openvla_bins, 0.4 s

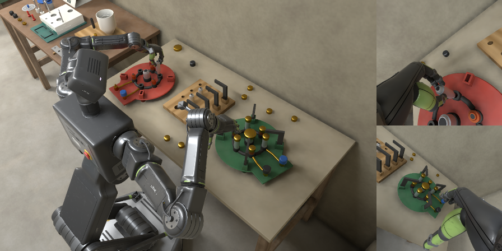R 112 42 1179, 6 64 76, 72 -55 41, 96, tips 15 -12 123, 21 106 124, 4 106 125, -13 107 122, -28 104 102. L -167 -339 1785, 7 65 76, -68 58 -44, 15, tips 15 -31 124, 23 -62 125, 6 -61 125, -10 -43 56, -22 -42 51. Base. Camera 2082, -6 -65 -76

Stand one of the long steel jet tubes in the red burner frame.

128 128 128 128 128 128 255 128 128 128 128 128 128 128 128 128 128 128 128 128 128 128 128 128 129 128 127 127 0 128 128 128 128 128 128 128 128 128 128 128 128 128 128 128 128 128 128
